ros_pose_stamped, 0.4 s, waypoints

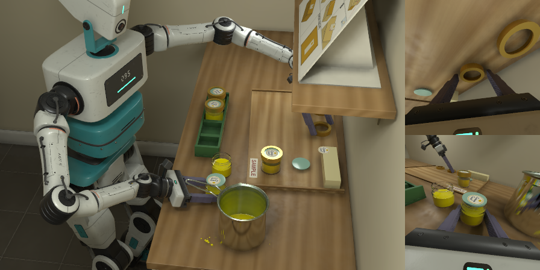R 486 -28 21, 67 66 -34, 70 -71 0, 65. L 679 450 29, 50 -18 -85, 35 94 0, 86. Base. Camera 1087 -1220 1290, -38 69 -61, 88 47 -1
right_pose: {position: {x: 0.4860, y: -0.0276, z: 0.0215}, orientation: {x: -0.757, y: -0.312, z: -0.530, w: 0.219}}
right_gripper: {position: 0.0651}
left_pose: {position: {x: 0.6792, y: 0.4504, z: 0.0288}, orientation: {x: 0.169, y: 0.946, z: -0.048, w: 0.272}}
left_gripper: {position: 0.0861}
base: {forward: 0.0000, left: 0.0000, turn_left: 0.000}

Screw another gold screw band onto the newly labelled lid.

right_pose: {position: {x: 0.4860, y: -0.0266, z: 0.0219}, orientation: {x: -0.760, y: -0.309, z: -0.531, w: 0.215}}
right_gripper: {position: 0.0540}
left_pose: {position: {x: 0.6797, y: 0.4509, z: 0.0287}, orientation: {x: 0.169, y: 0.946, z: -0.047, w: 0.271}}
left_gripper: {position: 0.0621}
